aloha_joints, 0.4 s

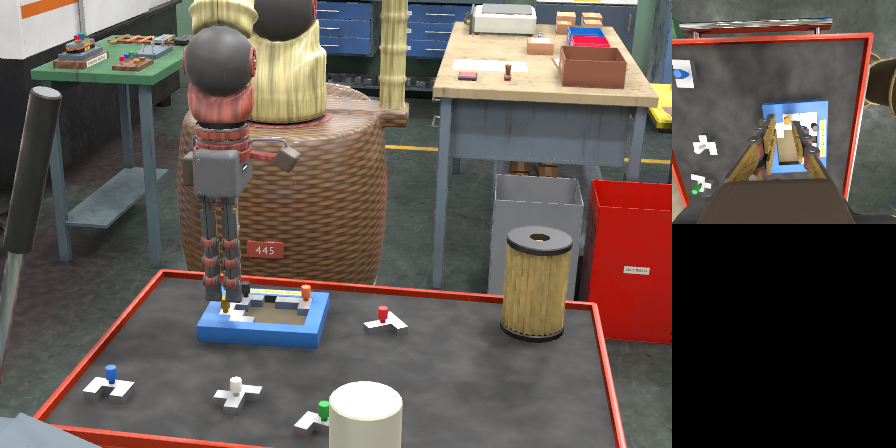R joints -2 17 31 101 0 30 94, 543 15 68, 1 0 -100, -100 4 -1, 25. Torso joints 290. Camera 1613 264 559, -93 -10 -35, -11 99 1
[-0.028, 0.292, 0.538, 1.771, 0.002, 0.525, 1.640, 0.19, 0.290]

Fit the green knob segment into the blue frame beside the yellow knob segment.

[-0.105, 0.426, 0.466, 1.582, 0.008, 0.658, 1.876, 0.24, 0.289]
